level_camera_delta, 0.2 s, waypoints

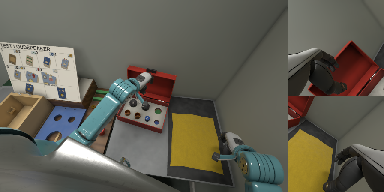R 324 565 155, 0 100 0, 44 0 90, 65, tips 15 7 124, 21 87 126, 4 87 125. L 16 487 429, 16 92 35, -46 38 -80, 46, tips 15 -16 124, 22 -77 126, 4 -77 126. Base. Head 24 53. Camera 719, 0 80 61, 100 0 0

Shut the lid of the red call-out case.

R500500500500500500501t500500500i500500500 L502475518508485494501t500500500i500500500m500500500 B500500500 E500500
